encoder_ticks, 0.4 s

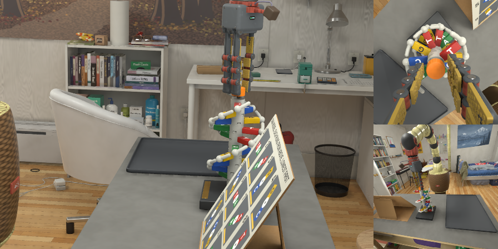R joints 2 25 31 55 0 69 -142, 740 -26 284, -1 0 -100, -65 -76 1, 39. Torso joints 289. Camera 696 -1428 527, -5 97 -24, 100 6 3
2072,2334,2396,2677,2046,2834,435,39,289

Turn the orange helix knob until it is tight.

2072,2333,2395,2678,2046,2834,368,0,289
